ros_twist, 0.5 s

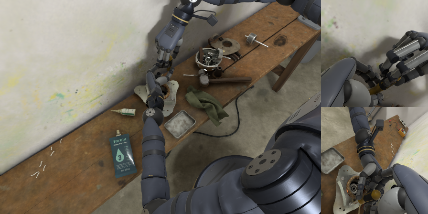R 556 14 194, 7 -1 -100, -13 99 -2, 33, tips 15 23 124, 24 71 126, 6 71 125, -10 41 64, -22 40 58. L 561 20 149, 11 -99 -7, -99 -11 -7, 14, tips 15 -31 124, 24 -60 125, 6 -61 125, -10 -42 56, -22 -41 51. Base. Camera 137 405 783, 41 -33 -85, -66 -75 -3

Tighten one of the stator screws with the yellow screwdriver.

right_twist: {linear: {x: 0.001, y: -0.001, z: 0.000}, angular: {x: -0.04, y: 0.00, z: 0.74}}
right_gripper: {position: 0.033}
right_thumb: {thumb_x: 0.000, thumb_y: 0.000, thumb_z: 0.000}
right_index: {index_x: 0.000, index_y: 0.000, index_z: 0.000}
right_middle: {middle_x: 0.002, middle_y: 0.000, middle_z: 0.000}
right_ring: {ring_x: 0.000, ring_y: -0.002, ring_z: 0.004}
right_little: {little_x: 0.000, little_y: 0.000, little_z: 0.000}
left_twist: {linear: {x: 0.000, y: 0.000, z: 0.000}, angular: {x: 0.00, y: 0.00, z: 0.00}}
left_gripper: {position: 0.000}
left_thumb: {thumb_x: 0.000, thumb_y: 0.000, thumb_z: 0.000}
left_index: {index_x: 0.000, index_y: 0.000, index_z: 0.000}
left_middle: {middle_x: 0.000, middle_y: 0.000, middle_z: 0.000}
left_ring: {ring_x: 0.000, ring_y: 0.000, ring_z: 0.000}
left_little: {little_x: 0.000, little_y: 0.000, little_z: 0.000}
cmd_vel: {linear: {x: 0.000, y: 0.000}, angular: {z: 0.000}}
